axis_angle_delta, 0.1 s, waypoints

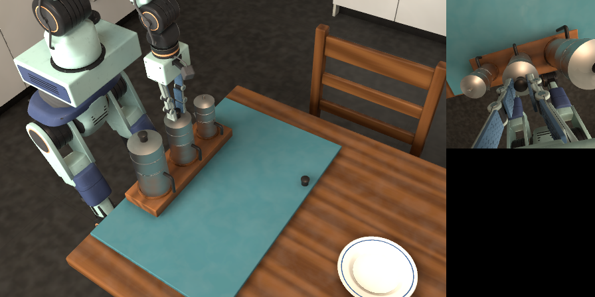R 347 16 222, -1 0 -100, 0 -100 0, 24. Base. Camera 1032 -655 1090, -43 53 -74, 82 57 -7

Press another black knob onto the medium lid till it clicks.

position: 0.0 0.0 0.0; gripper: 3.6
base: 0.0 0.0 0.0
